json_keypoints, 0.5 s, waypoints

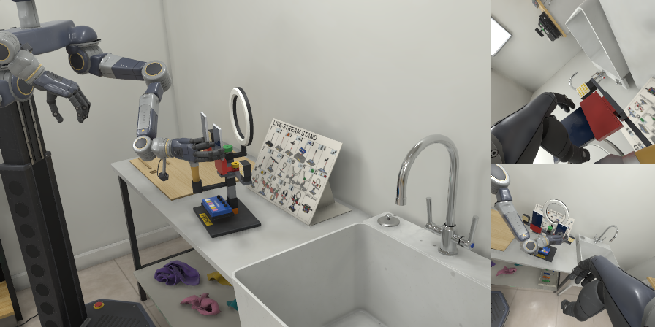R 350 -332 496, -7 16 -98, 91 42 0, 40, tips 15 19 125, 21 75 125, 4 74 125, -13 75 121, -28 77 110. L 644 -28 300, 81 58 4, -58 81 0, 80, tips 15 1 124, 24 -94 125, 6 -94 125, -10 -40 61, -22 -39 55. Base. Camera 1167 -1475 828, -27 90 -36, 96 26 -8
{"right": {"points": [358.6, -350.9, 614.6, 322.5, -344.7, 496.4, 377.4, -319.2, 496.4], "thumb": [15.4, 19.0, 124.7], "index": [21.4, 74.6, 125.4], "middle": [3.9, 74.3, 125.3], "ring": [-12.6, 75.4, 121.2], "little": [-27.8, 76.5, 109.5]}, "left": {"points": [546.3, -98.2, 295.4, 614.3, 12.6, 299.8, 672.9, -68.7, 300.0], "thumb": [15.1, 0.9, 124.4], "index": [24.1, -94.3, 125.3], "middle": [6.2, -94.3, 125.2], "ring": [-9.8, -40.5, 61.1], "little": [-21.6, -39.4, 55.4]}, "base": [0.0, 0.0, 0.000]}

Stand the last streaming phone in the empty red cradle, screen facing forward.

{"right": {"points": [358.7, -350.8, 614.6, 322.5, -344.8, 496.4, 377.4, -319.3, 496.4], "thumb": [15.5, 19.1, 124.7], "index": [21.4, 74.5, 126.0], "ring": [-12.6, 76.2, 121.2], "little": [-27.8, 76.6, 109.5]}, "left": {"points": [526.9, -111.9, 293.8, 594.9, -1.2, 298.2, 653.5, -82.5, 298.3], "thumb": [15.3, 0.4, 124.4], "index": [24.0, -94.5, 125.3], "middle": [6.1, -94.5, 125.2], "ring": [-9.7, -41.0, 65.8], "little": [-21.4, -39.3, 58.8]}}
